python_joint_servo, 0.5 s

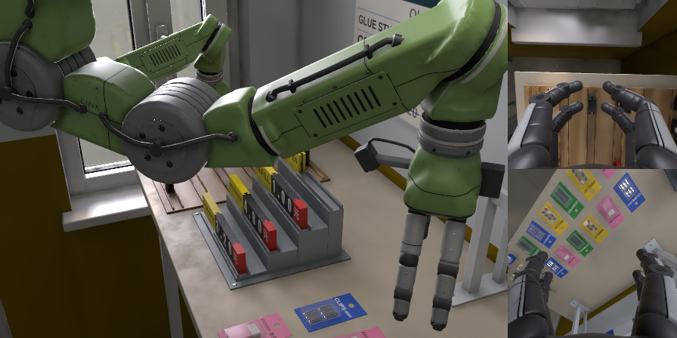R joints 49 -22 83 57 105 164 22, 337 -490 1052, 0 0 -100, 83 56 0, 126, tips 18 -74 147, 18 74 147, -18 74 147, -18 -74 147. L joints 1 -20 54 68 122 121 -58, 472 276 910, 6 28 -96, 97 -22 0, 28, tips 19 22 146, 18 -22 146, -18 -22 146, -18 22 146. Torso joints 811. Base. Camera -81 -791 1429, 48 75 -46, 84 -55 -2
right.servo_j([0.853, -0.380, 1.445, 0.998, 1.837, 2.870, 0.392])
right.gripper.move(0.126)
right.move_thumb(0.018, -0.074, 0.147)
right.move_index(0.018, 0.074, 0.147)
right.move_middle(-0.018, 0.074, 0.147)
right.move_ring(-0.018, -0.074, 0.147)
left.servo_j([0.022, -0.344, 0.950, 1.181, 2.132, 2.109, -1.019])
left.gripper.move(0.028)
left.move_thumb(0.019, 0.022, 0.146)
left.move_index(0.018, -0.022, 0.146)
left.move_middle(-0.018, -0.022, 0.146)
left.move_ring(-0.018, 0.022, 0.146)
torso.move(0.811)
base.move(0.000, 0.000, 0.000)

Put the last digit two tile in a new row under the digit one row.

left.servo_j([0.024, -0.317, 0.877, 1.167, 2.181, 2.024, -0.957])
left.gripper.move(0.002)
left.move_thumb(0.019, 0.008, 0.142)
left.move_index(0.018, -0.003, 0.140)
left.move_middle(-0.018, -0.003, 0.140)
left.move_ring(-0.018, 0.003, 0.139)
